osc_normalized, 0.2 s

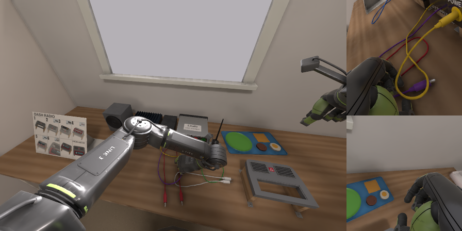R 462 -343 1033, 17 4 -99, 71 -70 9, 10, tips 17 29 107, 17 65 108, 6 43 74, -10 40 66, -22 39 59. L 414 13 710, 15 0 -99, 1 -100 0, 12, tips 17 -28 106, 17 -66 107, 6 -43 74, -10 -41 65, -22 -39 58. Base. Head 11 38. Camera 106 14 1272, 77 15 -61, 19 -98 0

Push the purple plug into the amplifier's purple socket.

[0.000, 0.000, 0.000, 0.000, 0.000, 0.000, 0.80, 0.000, 0.000, 0.000, 0.000, 0.000, 0.000, 0.000, 0.000, 0.000, 0.000, 0.000, 0.000, 0.000, 0.000, 0.000, 0.088, 0.001, -0.003, 0.000, 0.000, 0.000, 0.78, 0.000, 0.000, 0.000, 0.000, 0.000, 0.000, 0.000, 0.000, 0.000, 0.000, 0.000, 0.007, 0.000, 0.000, 0.000, 0.000, 0.000, 0.000, 0.000, 0.000]
